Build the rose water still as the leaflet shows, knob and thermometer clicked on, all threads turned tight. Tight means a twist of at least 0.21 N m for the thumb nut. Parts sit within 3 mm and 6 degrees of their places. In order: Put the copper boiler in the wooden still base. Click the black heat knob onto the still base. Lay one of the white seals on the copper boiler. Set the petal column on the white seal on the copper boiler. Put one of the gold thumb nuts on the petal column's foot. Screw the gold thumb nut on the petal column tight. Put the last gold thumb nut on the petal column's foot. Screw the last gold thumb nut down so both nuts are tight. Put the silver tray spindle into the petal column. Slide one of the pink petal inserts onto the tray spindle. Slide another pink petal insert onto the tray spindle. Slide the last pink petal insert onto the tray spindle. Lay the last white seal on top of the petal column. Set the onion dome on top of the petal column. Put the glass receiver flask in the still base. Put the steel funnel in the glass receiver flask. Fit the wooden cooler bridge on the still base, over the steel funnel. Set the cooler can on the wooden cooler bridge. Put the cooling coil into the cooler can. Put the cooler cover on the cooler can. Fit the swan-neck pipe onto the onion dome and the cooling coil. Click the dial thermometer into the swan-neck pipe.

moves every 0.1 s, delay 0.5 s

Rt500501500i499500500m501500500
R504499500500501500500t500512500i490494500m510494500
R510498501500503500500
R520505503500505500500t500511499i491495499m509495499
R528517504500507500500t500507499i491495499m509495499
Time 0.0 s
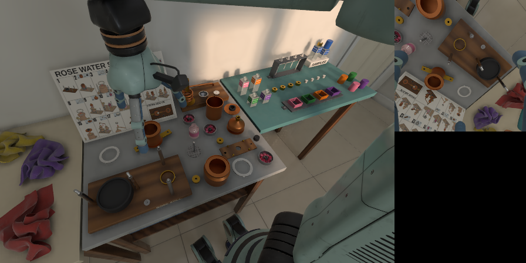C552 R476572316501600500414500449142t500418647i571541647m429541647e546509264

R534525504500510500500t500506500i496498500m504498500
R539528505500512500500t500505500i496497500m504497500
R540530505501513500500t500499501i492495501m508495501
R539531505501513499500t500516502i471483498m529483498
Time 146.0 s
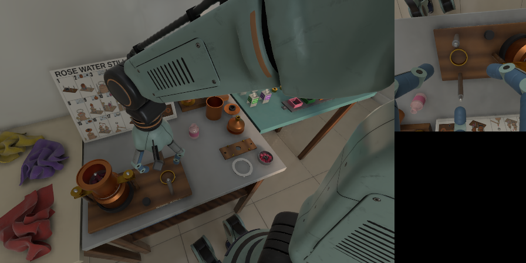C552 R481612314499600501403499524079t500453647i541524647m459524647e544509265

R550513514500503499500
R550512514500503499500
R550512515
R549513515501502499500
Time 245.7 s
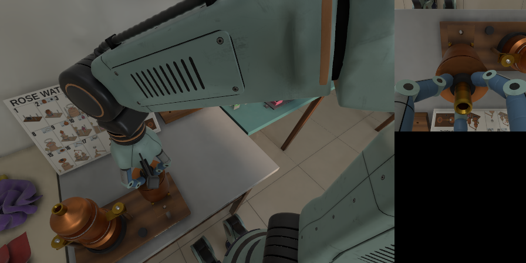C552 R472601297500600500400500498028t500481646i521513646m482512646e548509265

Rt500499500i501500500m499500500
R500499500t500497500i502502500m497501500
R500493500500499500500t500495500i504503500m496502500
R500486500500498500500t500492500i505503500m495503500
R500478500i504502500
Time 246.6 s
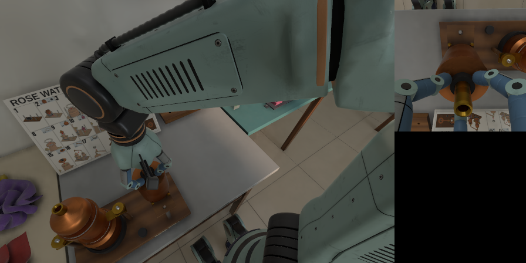C552 R472600297500600500400500499036t500476646i524515646m478513646e548509264

hold
R500500500
hold
R500499501i499499499
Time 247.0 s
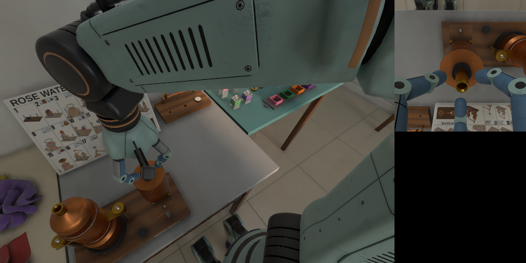C552 R472591297500600500400500498043t500471646i526515646m475515646e550509264

R500493505500501500500t500504499i493496497m506497498
R500488511500503501500t500499500i499499499m500500501
R501494524501506502500t500505499i493495498m507496498
R501504537502507502500t500498501i502501501m498501501
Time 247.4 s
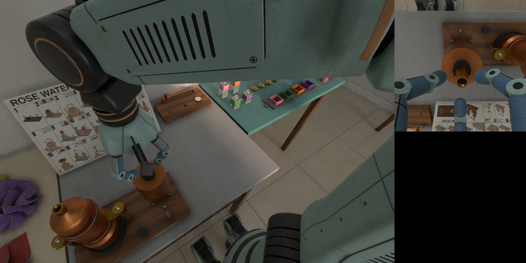C552 R472589297500600500400500498043t500471646i525515647m475515646e551509264

R501512547502509502500t500505499i495497499m506496498
R501515550502510502500t500498501i504503502m497502501
R501516552502511503500
R501516552503511503500
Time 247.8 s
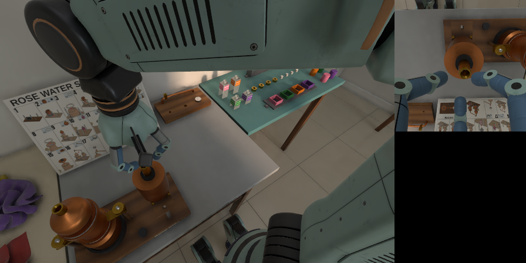C552 R472585301499600500400499501037t500472646i522513645m477514646e550509263

R502517552503512504500m498501501
R502517553503512504500i501500500
R501517553502513504500
R501516551502513504500
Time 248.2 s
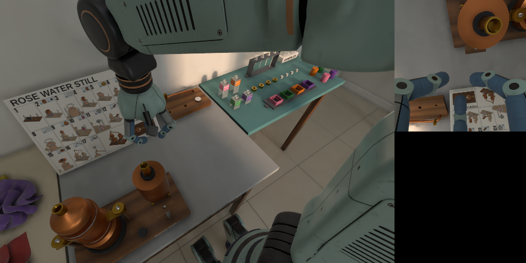C552 R473591323496600503402495517036t500473646i522513646m478513646e541509267

R501516551502513504500
R501517552502513504500
R501517552502513505500
R501517553502513505500
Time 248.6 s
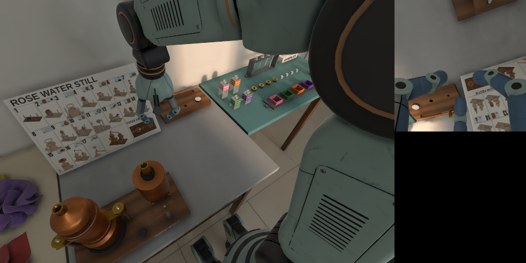C552 R474599346491599506407490534040t500472647i524514647m476514647e532512277

R501516551502513505500
R501516551502513505500
R501516552501512505500
R501517552501512505500
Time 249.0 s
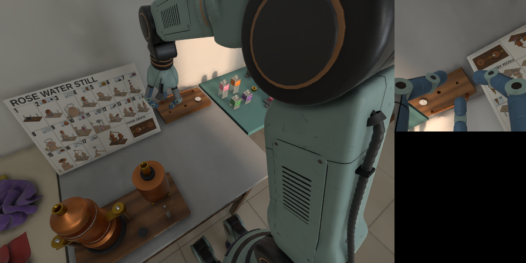C552 R474605366488599509414485549040t500472647i524514647m476514647e527517287

R501517552501512505500
R501518551501511505500
R501523548501510505500
R500529546501510505500
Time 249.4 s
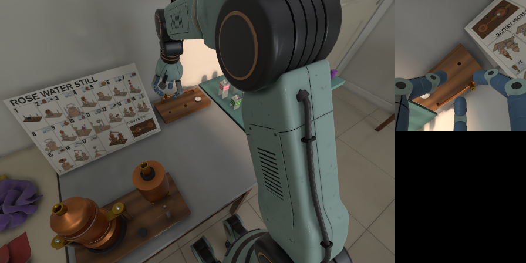C552 R475612388483598514426478564040t500472647i524514647m476514647e523525302

R500534536501509505500
R500537524500508504500
R499532513500506503500
R499522506501504502500
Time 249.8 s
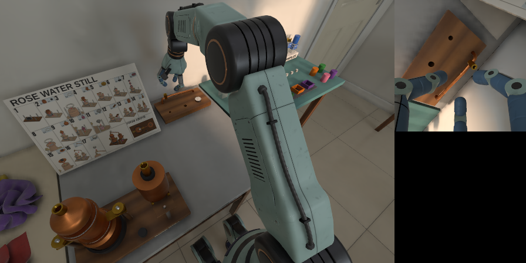C552 R476619410479596517440473575040t500472647i524514647m476514647e520539318

R500512501
hold
hold
R497508503t500505500i495498500m505497500
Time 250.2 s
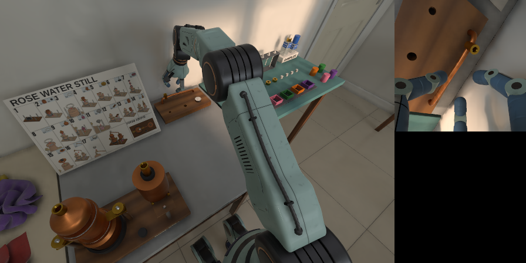C552 R476634423476595519451471582040t500472647i524514647m476514647e519555330

R495516505
R495518505t500505500i495497500
R496515504t500505500i495497500m505497500
R498509502t500505500i496497500m505497500
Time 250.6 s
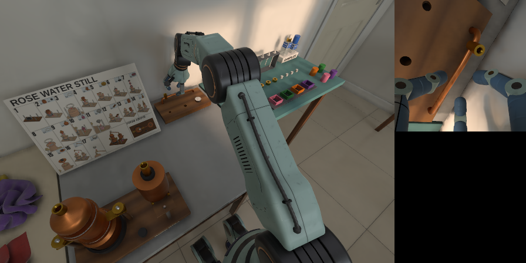C552 R476638424475594521454469583040t500472647i524514647m476514647e519557331

Rt500505500i495497500m505497500
Rt500505500i495497500m505497500
Rt500505500i495497500m505497500
Rt500501500i495497500m505497500
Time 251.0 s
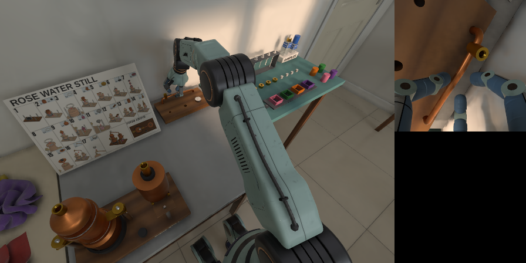C552 R475644426475595521454469583029t500477647i519512647m480512647e518562333

Rt500499500i495497500m505497500
Ri495497499m505497499
Ri494496499m500499499
Ri495497499
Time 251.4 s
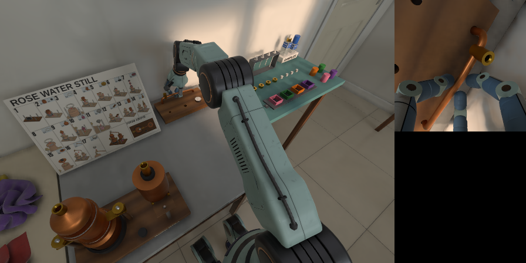C552 R474646426475595521454469583016t500483647i513508647m487508647e518563334

Ri495497500
Rt500505498i497498498m504498498
Rt500508497i494496495m509495496
Rt500511495i491493492m513493494
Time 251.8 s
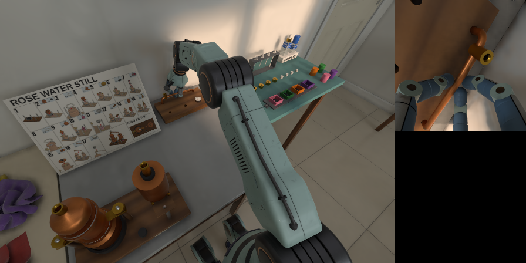C552 R474646426475594521454469583011t500481647i509506647m491505647e518563334

hold
Ri491494494
hold
R499499500
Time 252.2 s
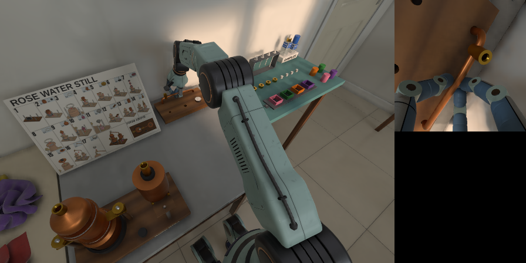C552 R474646426475594521454469583008t500482647i506504647m491505646e518563334

R500494500
R500488500
R500479500
R499470499m509494494
R499460497
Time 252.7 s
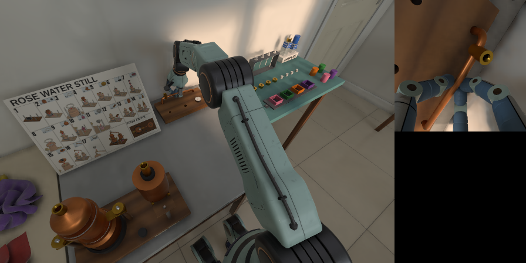C552 R474646426475594521454469583005t500483647i506504646m494504646e518563334

R499455495
R499450492
R498449486
R497450478
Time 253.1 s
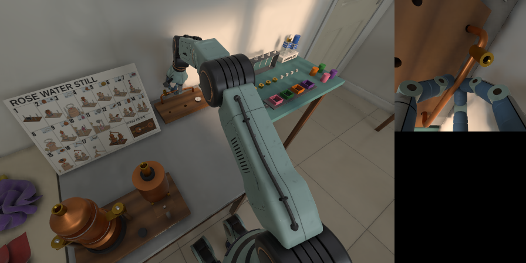C552 R474637426475594521454469583005t500483647i506504646m494504646e518561332

R495455471
R494462464
R493470458
R492478452
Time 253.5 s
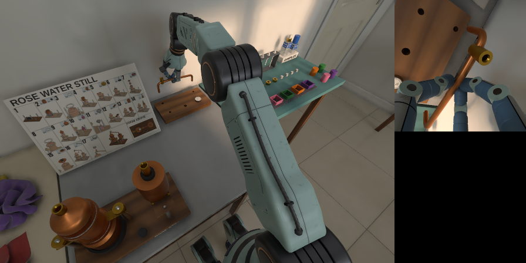C552 R474619424475594521454469583005t500483647i506504646m494504645e519555329

R492483448
R491487447
R491489447
R491490448
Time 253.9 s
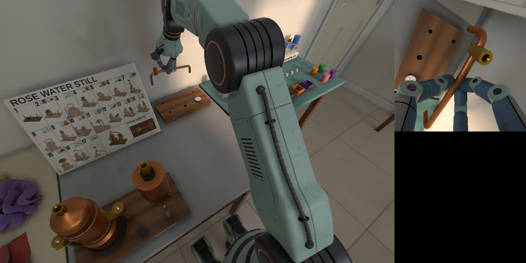C552 R471600408475594521454469583005t500483647i506504646m494504645e520536314

R491490448
R492490448
R492490446
R491490447
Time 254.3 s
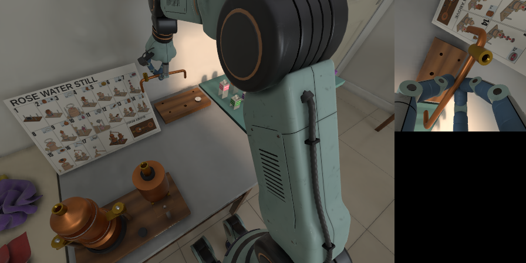C552 R467594388475594522454469583005t500483647i506504646m494504645e523524300

R491490448
R491489448
R491489447
R491490447
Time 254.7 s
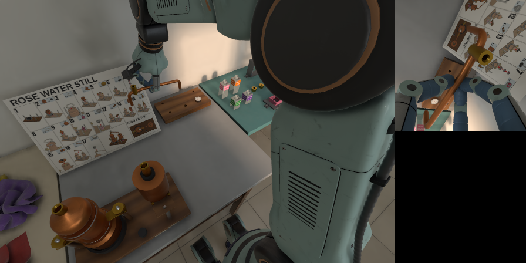C552 R463589362475594522454468583005t500483647i506504646m494504645e530514280

R491490448
R491490448
R491490448
R491490448498500501500
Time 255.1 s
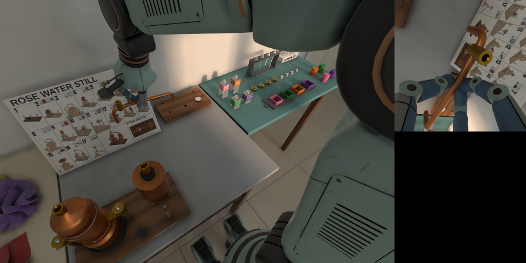C552 R458585339475594522454468583005t500483647i506504646m494504645e539510269

R491489448
R491489449499500500500
R491491452
R492493457
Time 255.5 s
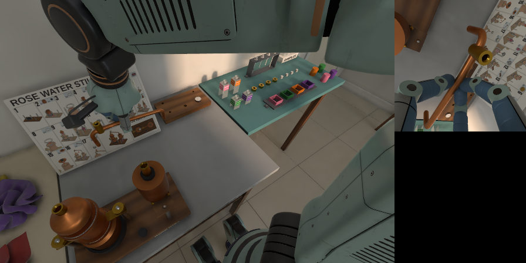C552 R455581320475594522454468583005t500483647i506504646m494504645e546509265

R494495465
R496502478
R497507488
R499506496
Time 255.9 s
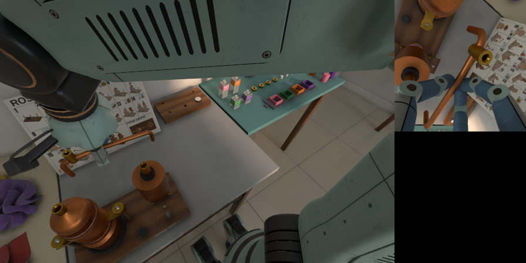C552 R450576295475594522454468583005t500483647i506504646m494504645e552509266

hold
R500500500
hold
hold
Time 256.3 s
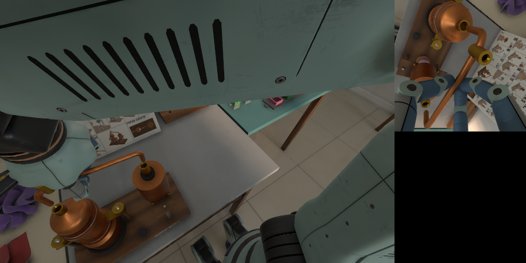C552 R448576284475594521454469583005t500483647i506504646m494504645e552509268

R499500501499500498500
R498501502499500497500
R498503502
R499504500
R500505500
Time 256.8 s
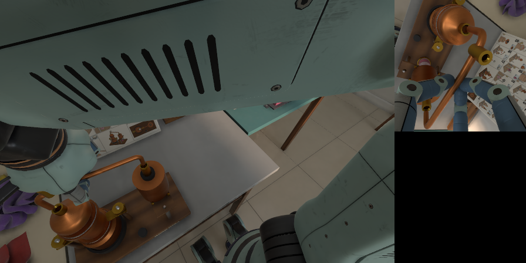C552 R448577284475594521454469583005t500483647i506504646m494504645e551509268

R500505500
R500505500
R500505500
R500505500
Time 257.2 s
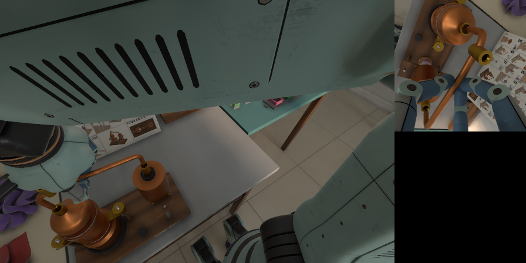C552 R448578285477595520453471583005t500483647i506504646m494504645e549509268

R500505500
R500505500
R500505499
R500505499
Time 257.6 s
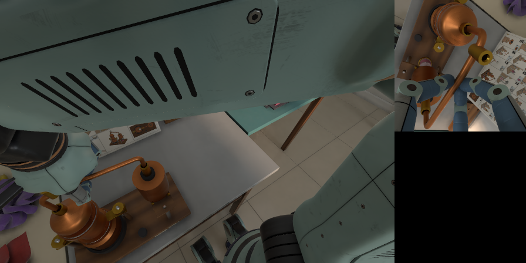C552 R448580285477595520453471583005t500483647i506504646m494504645e549509268

R500505500
hold
R500500500
hold
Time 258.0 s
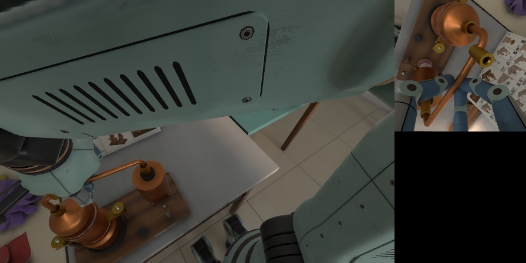C552 R448582285477595520453471583005t500483647i506504646m494504645e549509268

hold
R500500500
hold
hold
R500500500500501500500t500508497i492494495m507495496
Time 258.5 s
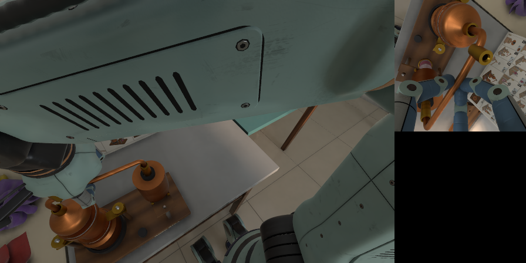C552 R448584284477595520453471583005t500483646i506504646m494504645e548509268

R500499500500502500500t500503499i497498498m503498498
R500499500500502500500t500499500i501500500m499500500
Rt500497500i502502500m498501500
Rt500496500i504502500m496502500
R500499500t500486499i516509500m485508500
R500492500500499500500t500481499i521512500m479511501
R500484501501498500500t500488499
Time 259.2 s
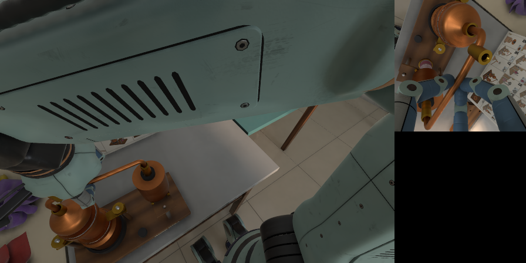C552 R448583284477595520454471584006t500482647i506504646m494504645e548509268

R502477506501497499500t500497500i511506500m488506501
R505475513500496498500
R510486525500495498500
R515501537500494498500
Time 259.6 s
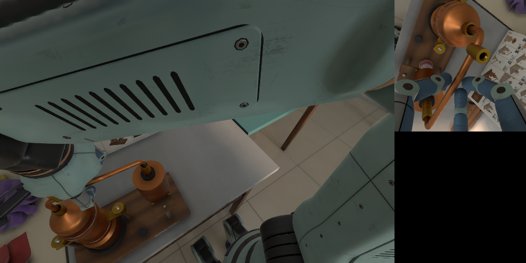C552 R448583284478595521455471584025t500473647i515509646m486509646e549509268

R518512545500493497500
R518517547501492496500
R518519548501491496500
R519519547501491496500
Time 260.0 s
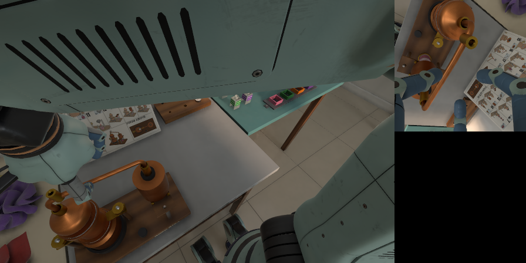C552 R449574287478595520451471582052t500465646i529517646m471517647e550509268

R519519548501491496500
R519519549501490496500
R518518548501490496500
R518518547501490496500
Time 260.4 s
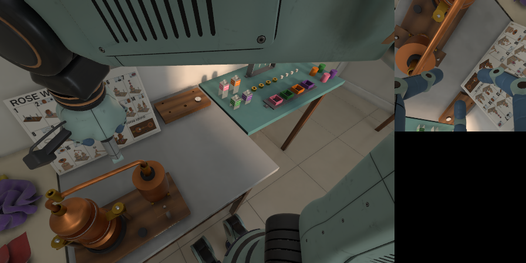C552 R456578305480596517441474577052t500466646i529517646m470517647e551509264

R519519548500489496500
R519519548500489495500
R518518548501490495500
R519519549501489496500
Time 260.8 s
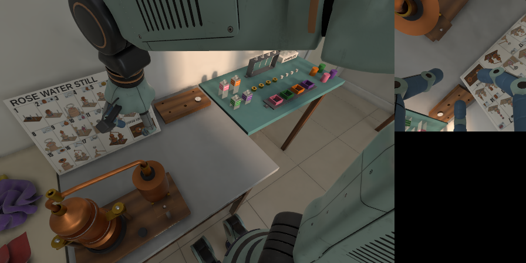C552 R465586326483597515430477567052t500466646i529517646m470517647e544509265

R519519549500489496500
R518519549500489496500
R518519547500489496500
R518518547500489497500
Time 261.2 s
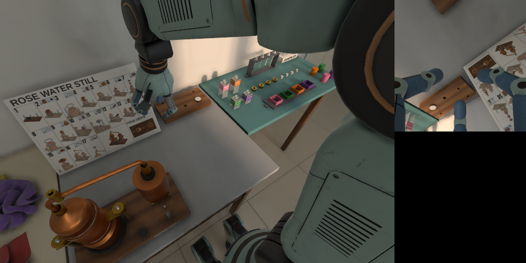C552 R474595348487599511418483554052t500466646i529517646m470517647e534512276

R518519548500489497500
R518519547500490497500
R518519547499490497500
R519519548499490497500
